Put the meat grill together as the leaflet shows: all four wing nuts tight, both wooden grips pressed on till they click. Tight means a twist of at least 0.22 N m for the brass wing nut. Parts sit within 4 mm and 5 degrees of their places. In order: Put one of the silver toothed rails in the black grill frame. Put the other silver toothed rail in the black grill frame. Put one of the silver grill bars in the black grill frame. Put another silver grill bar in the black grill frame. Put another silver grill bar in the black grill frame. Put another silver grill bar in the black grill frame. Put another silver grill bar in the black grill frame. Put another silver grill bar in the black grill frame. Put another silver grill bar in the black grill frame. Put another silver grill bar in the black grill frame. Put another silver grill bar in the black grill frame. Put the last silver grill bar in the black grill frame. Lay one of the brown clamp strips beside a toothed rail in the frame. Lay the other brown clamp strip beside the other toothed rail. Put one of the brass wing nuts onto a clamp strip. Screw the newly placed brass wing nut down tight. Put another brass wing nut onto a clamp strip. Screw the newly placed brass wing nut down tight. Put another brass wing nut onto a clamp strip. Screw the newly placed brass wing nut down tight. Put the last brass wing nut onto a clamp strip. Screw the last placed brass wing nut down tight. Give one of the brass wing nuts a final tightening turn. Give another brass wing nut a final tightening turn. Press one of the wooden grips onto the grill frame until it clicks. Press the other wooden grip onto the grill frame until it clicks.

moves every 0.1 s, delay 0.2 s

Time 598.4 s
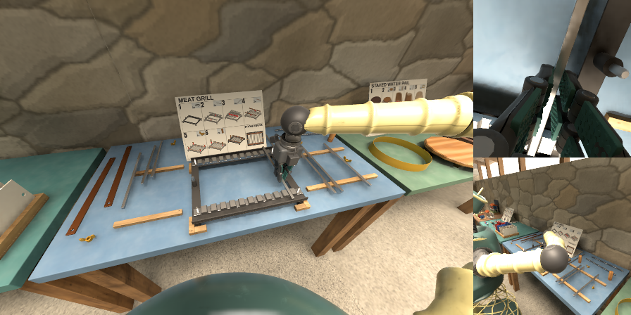C541 R541613355499600502597500523010e651534309 E499541

R500500499
hold
hold
hold
hold
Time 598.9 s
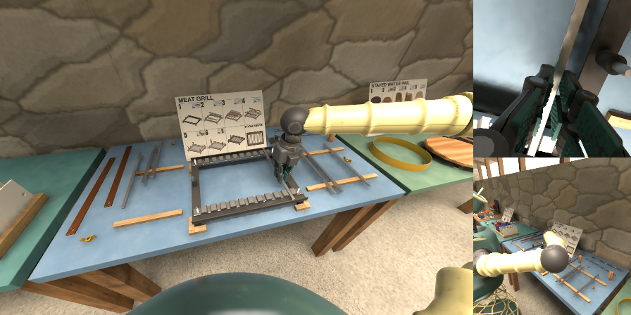C541 R541613355499600500597500523010e651534309 E499541

R499500501
R499500502
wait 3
R500500501500500500511
hold
hold
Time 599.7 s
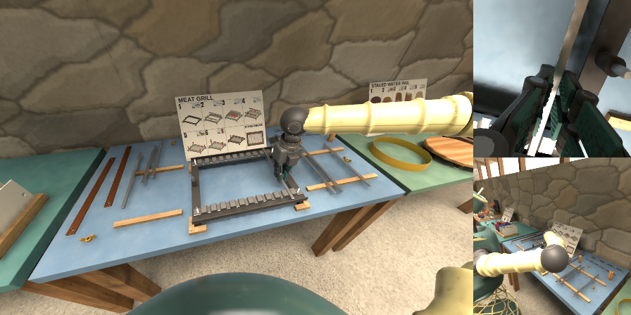C541 R541613355499600501597500523010e651534309 E499541

hold
R499493500
R499481500
R502468505500503500513e501491493
R506459514500508500500e500489492
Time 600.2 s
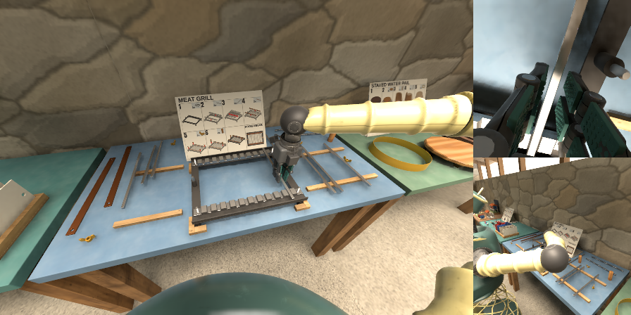C541 R541612355499600500597501523021e651534309 E499541

R511463526500513500500e499489494
R516474538500518500500e497493499
R519486545500522500500e495497504
R521495548500524499500e493497507
R521500549500525499500e491498510
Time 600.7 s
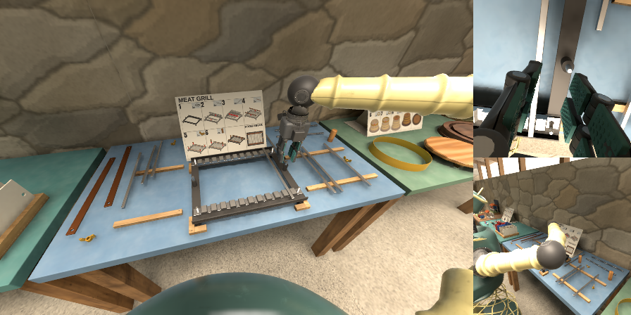C541 R546594367499600501600501504034e651529306 E499541

R520501549501525500500e491499511
R521501550501525500500e490499512
R521500549501524499500e487499514
R521500550501524499500e486499515
R521501550501525499500e484499517
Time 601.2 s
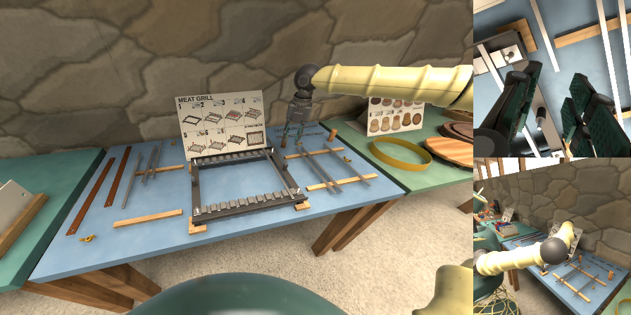C541 R558593396499600500589501454034e644528313 E499541

R521501549501525499500e483499518
R520500549501524500500e481500519
R520501549501524500500e480502520
R521501549501525499500e477503522
R520505548501524499500e476505523
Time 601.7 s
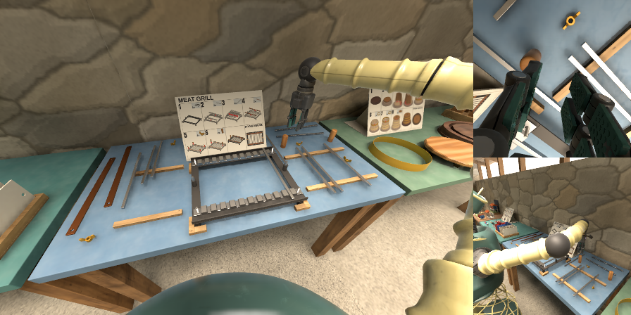C541 R570592424499600500558501419034e634528323 E499541

R519511547501523499500e475510524
R517521540501520499500e479514522
R512532528501514499500e487517516
R507535516502508499500e494515511
R502531507e499513506
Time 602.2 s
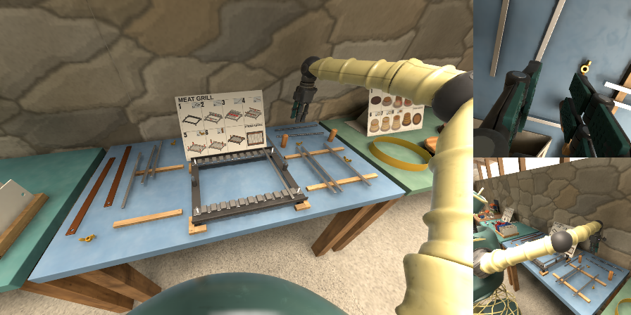C541 R580599448499600499520500402034e622534336 E499541

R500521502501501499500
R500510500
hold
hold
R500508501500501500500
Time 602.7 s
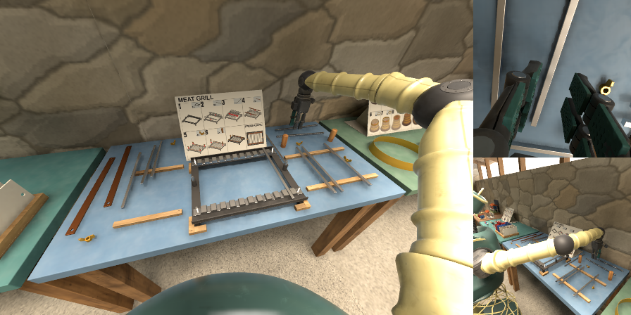C541 R582610451500600501515501401034e622538338 E499541

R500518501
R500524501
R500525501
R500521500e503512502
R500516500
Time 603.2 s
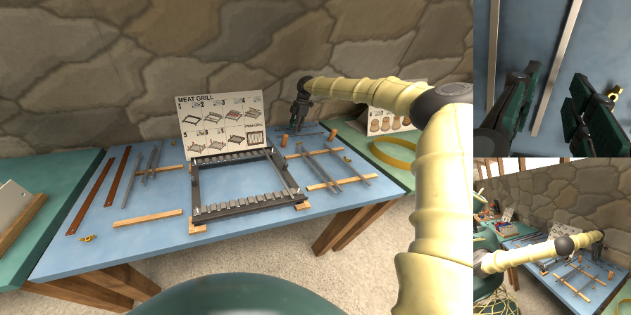C541 R582618452500600500514500401034e621542339 E499541

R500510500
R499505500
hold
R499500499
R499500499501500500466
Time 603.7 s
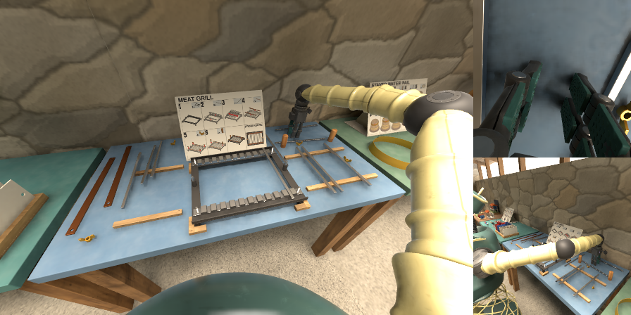C541 R582625452500600501514501401034e622545340 E499541

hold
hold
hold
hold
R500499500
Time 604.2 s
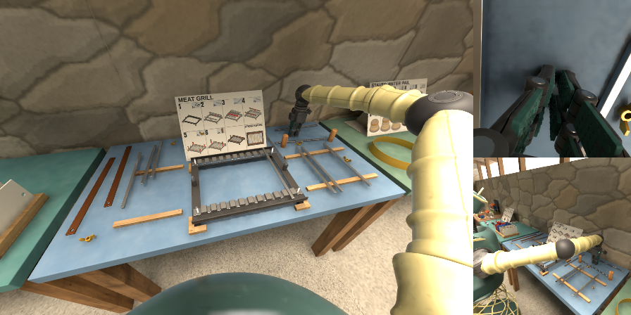C541 R582625452500600501514501401000e622544339 E499541

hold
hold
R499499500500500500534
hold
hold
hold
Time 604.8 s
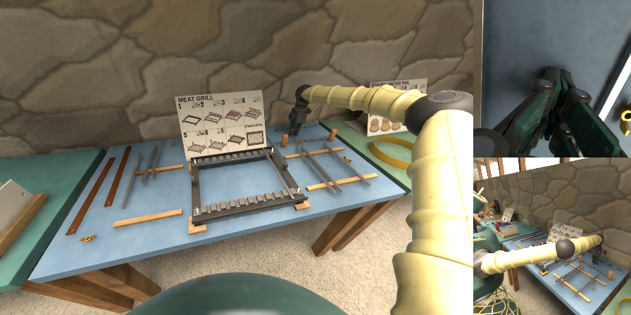C541 R582625452499600501514501401012e622544340 E499541

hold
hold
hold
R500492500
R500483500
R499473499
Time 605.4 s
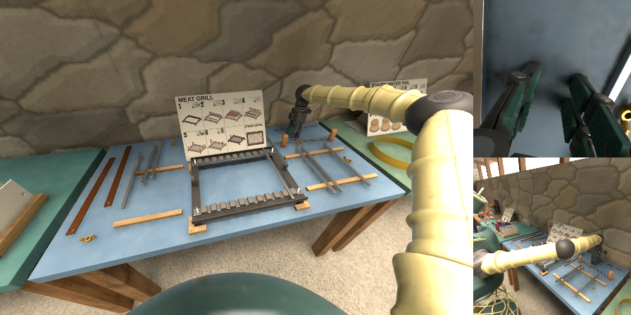C541 R582625452500600501514501401034e622544340 E499541

R499470499
R499474500
R500482500e499496500
R500491500
hold
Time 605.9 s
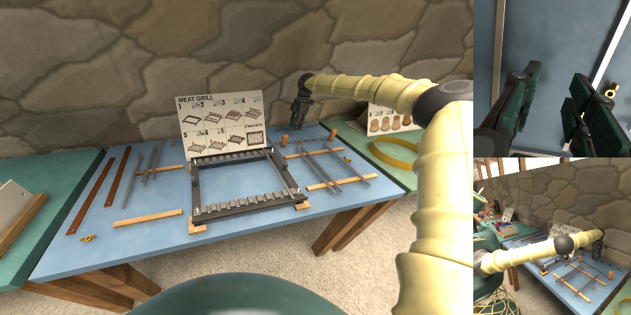C541 R582611452500600501514502401034e622538338 E499541

hold
hold
R495500490
R490500480
R485498471
R482498467e517492484
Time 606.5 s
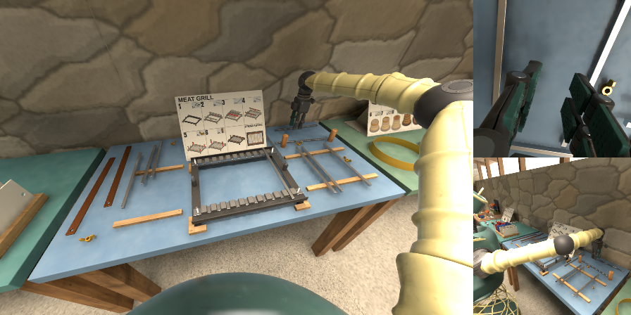C541 R581611449500600501514501401034e624536335 E499541

R485500471
R490501479
R495500490
R498500497
hold
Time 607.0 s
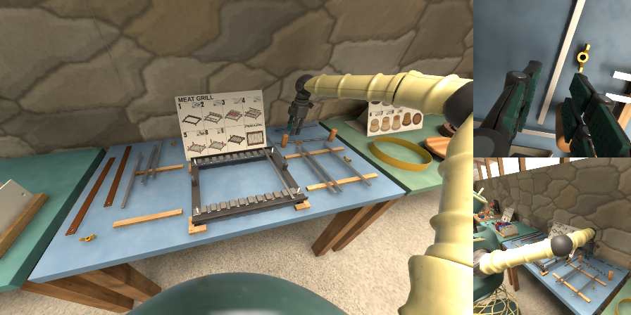C541 R574610435500600502514502401034e630533329 E499541

R500500500499501500500
hold
R499501500500500500485
R500507500
R500514500
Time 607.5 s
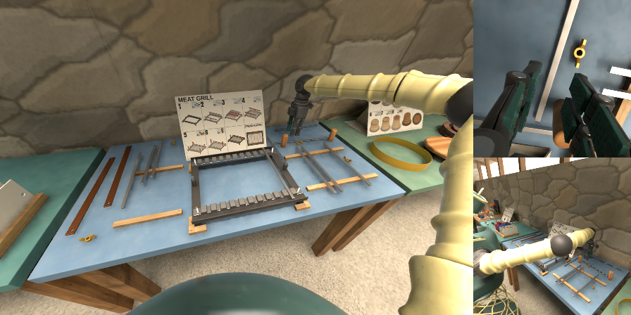C541 R574610435500600501513501401034e630533329 E499541

R500518500
R500518500
R500516500e502509503
R499514500
R499513499
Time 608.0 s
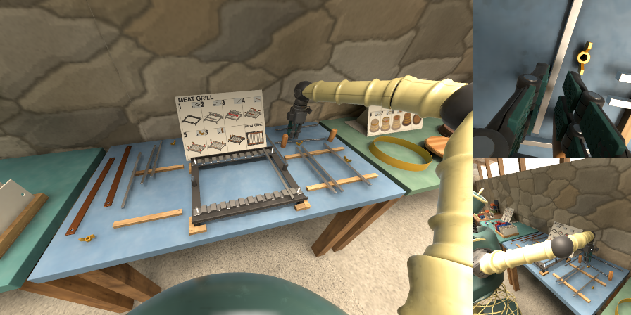C541 R574619435500600501513501401019e630536331 E499541

R500510499
R500507500
R499505500
R499503500
hold
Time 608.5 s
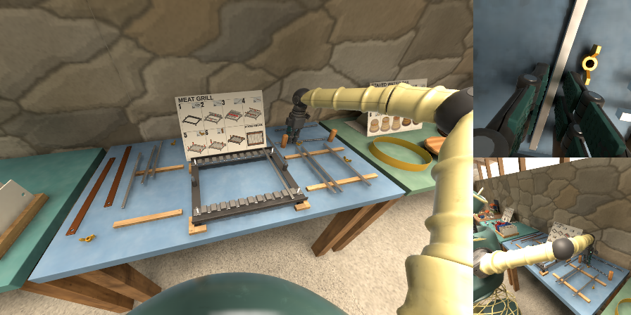C541 R574625435500600501513501401019e630539332 E499541

hold
R500499500500500500481
hold
hold
hold
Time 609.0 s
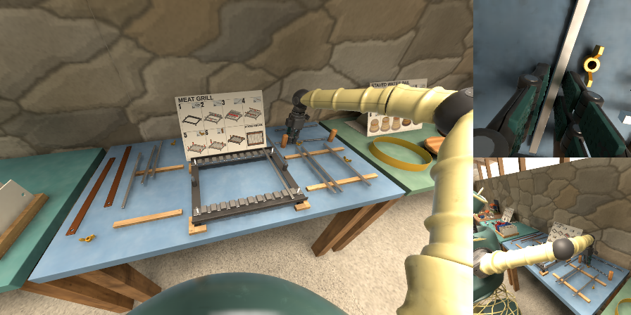C541 R574626435500600501513501401010e630539332 E499541

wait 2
R499487499
R499473499e500491496
R499457499e499486495
R498449498500501500500e498481493
R493450492499506500500e497477491
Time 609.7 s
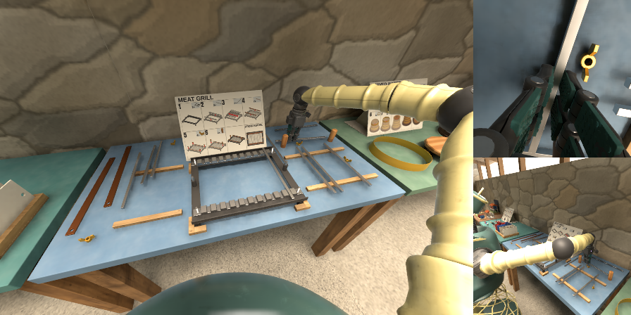C541 R574618435499600501513501401010e631535330 E499541

R486458484499512499500e498477490
R476474473500520499500e500478488
R468489464500527499500e501479487
R465498460500530499500e500480488
R465499460499531500500
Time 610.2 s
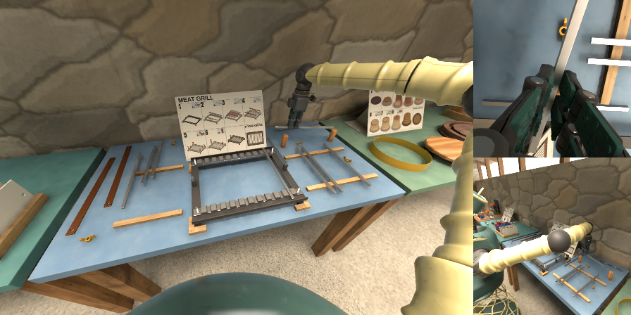C541 R566598425499600501489501401010e631523323 E499541

R465499459499530500500
R465499459499530500500
R465499459499530500500e491479491
R464499459499531500500e489479492
R466499460499530500500e485477493
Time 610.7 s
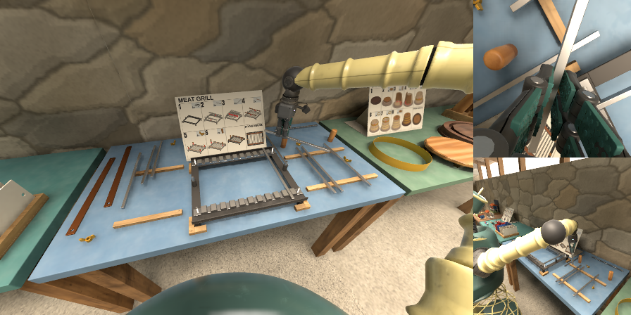C541 R547598403499600501435500424010e628511317 E499541

R465501460499530500500e482475493
R468509464499527500500e481479497
R474518470499522500500e481485502
R485522483499513500500e487495506
R494522493e493503508
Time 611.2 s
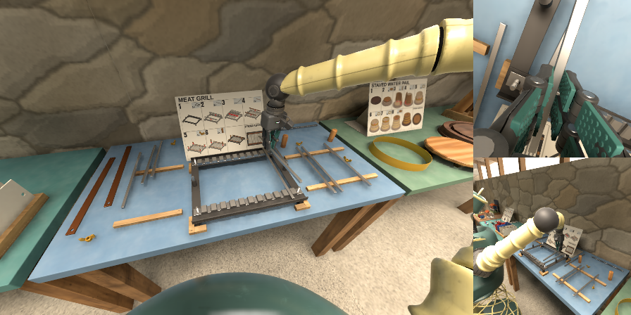C541 R529601382500600501405500470010e619499315 E499541

R499514499e498505506
R500504500
hold
hold
R500501500499501500500
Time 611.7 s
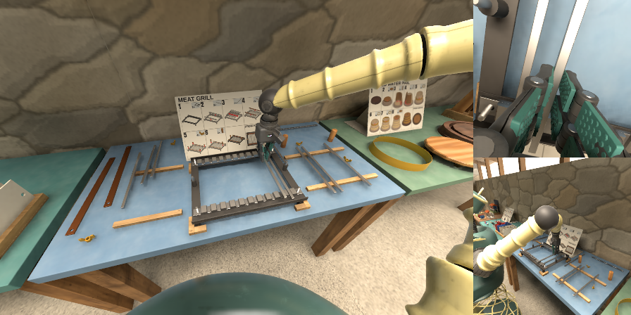C541 R527608379499600500403500477010e617500317 E499541

R500503500
R499505500
R499505500
R500506500
R500506500
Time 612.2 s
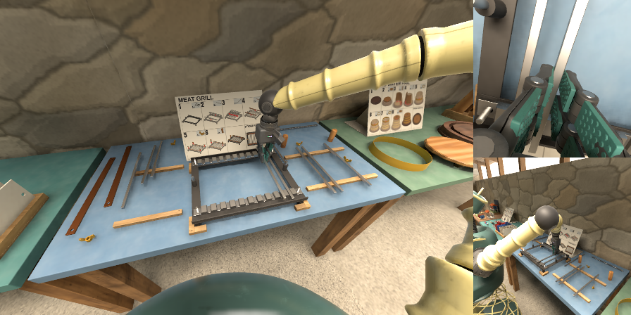C541 R527610379499600500402499478010e617501318 E499541

R500505500
R499503500501501500500
hold
hold
R500500499500501500511
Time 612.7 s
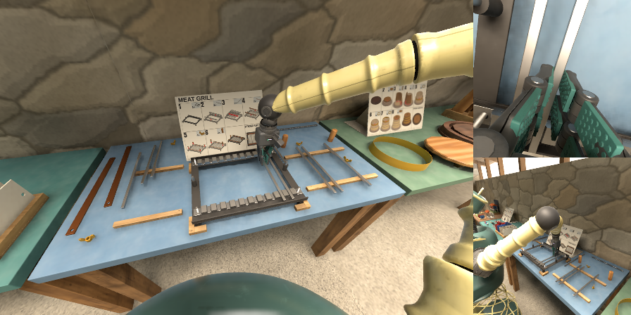C541 R527613379500600500403500478010e616501319 E499541

hold
hold
hold
R500493500
R500481500e504497494
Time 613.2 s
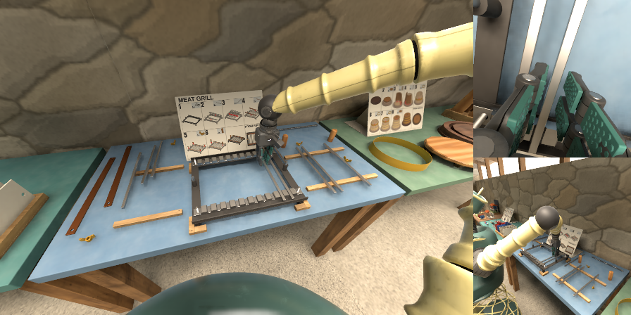C541 R527613379500600500402500478021e616501319 E499541

R511476502500500500513e513498488
R530482507e524503483
R545491511e532509481
R551497511e533513481
R551500511e532514482
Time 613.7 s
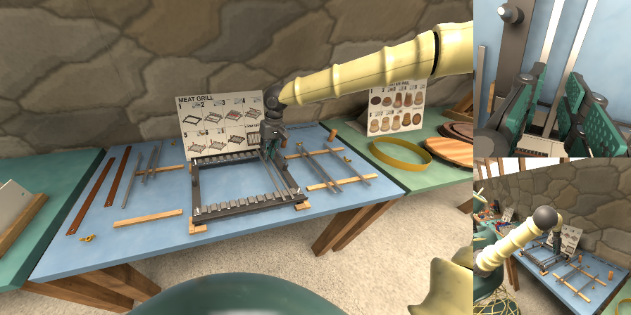C541 R536604381499600500402500478034e626502311 E499541

R551500511e530514482
R552500512e528514482
R552500512e526515482
R552500511e524515482
R552499511500499499500e522515483
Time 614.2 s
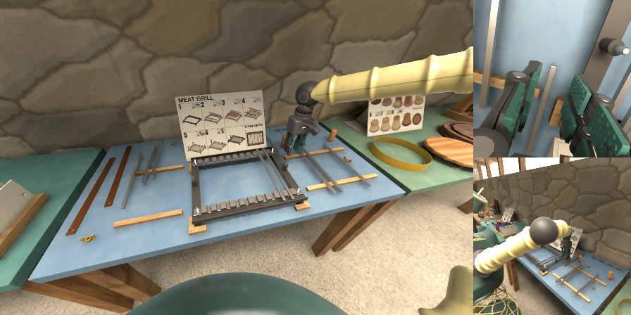C541 R565604388499600500402499478034e643511301 E499541

R551499512e520514485
R551500512e518514486
R552500512e516514487
R552499512e515514488
R552499511e513513490
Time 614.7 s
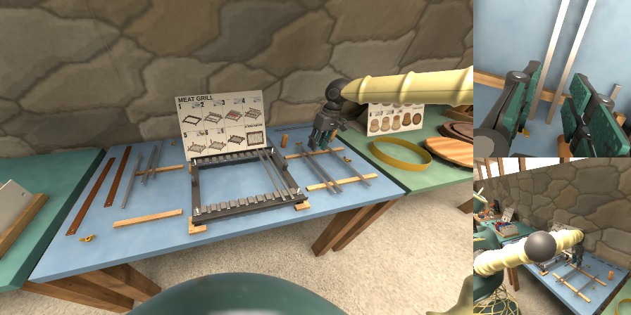C541 R593604394499600500403499477034e654519292 E499541

R550500511e511511491
R541503510e508510495
R526509506
R512510503
R504504501
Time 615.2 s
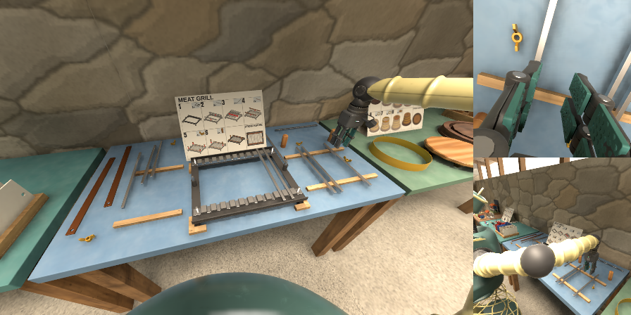C541 R619605400499600500403499477034e660526288 E499541

hold
hold
hold
R500508500500500500494
R501517500
